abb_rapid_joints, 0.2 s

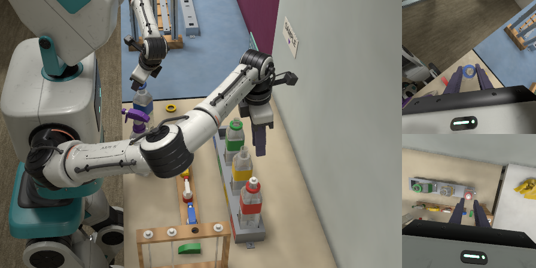R joints 119 26 -105 75 110 -91 47, 551 -157 369, 13 0 -99, 0 -100 0, 28. L joints 117 51 -116 137 106 -107 -129, 250 318 245, -22 51 -83, 54 77 33, 40. Torso joints 346. Base. Camera 268 -1012 1241, 11 72 -68, 99 -13 2
T_ROB_R: MoveAbsJ [119.4,26.4,-104.6,75.4,110.2,-91.0,46.7], vmax, fine, tool0;
T_ROB_R: g_MoveTo 28.1;
T_ROB_L: MoveAbsJ [116.7,50.8,-116.4,136.5,106.2,-107.4,-129.3], vmax, fine, tool0;
T_ROB_L: g_MoveTo 40.2;
Set_torso [346.0];
Set_base [0.0,0.0,0.0];

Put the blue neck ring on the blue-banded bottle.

T_ROB_L: MoveAbsJ [116.5,51.5,-116.6,136.2,105.6,-107.7,-130.3], vmax, fine, tool0;
T_ROB_L: g_MoveTo 32.1;
Set_base [-0.1,0.0,0.0];
